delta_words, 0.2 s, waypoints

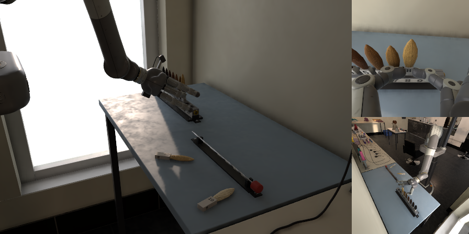R 17 422 1196, 81 50 31, 38 -4 -93, 12, tips 0 -22 158, 30 126 156, 0 14 160, -30 120 161. Camera 500, -1 40 92, 100 2 0

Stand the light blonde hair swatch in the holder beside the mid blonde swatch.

R down 5 near 1 tipnear 2 ccw 2 tipleft 6 close 12t500510494i500500500m500483490r500504496
